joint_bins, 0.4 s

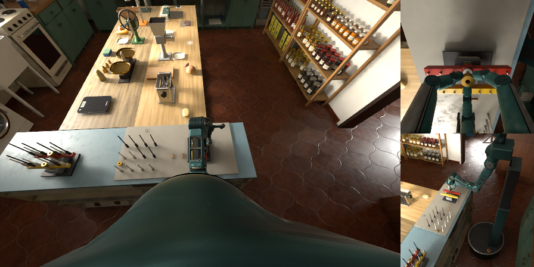R joints 5 14 99 -18 -77 -155, 512 -69 136, 0 0 -100, -85 52 -1, 22, tips 0 -18 152, 18 10 152, -17 10 152. Torso joints 842. Base. Camera 99 -6 863, 53 -5 -85, -10 -100 0

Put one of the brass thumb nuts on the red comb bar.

127 128 126 127 130 129 12 128 125 129 131 130 130 125 130 130 128 128 128 128
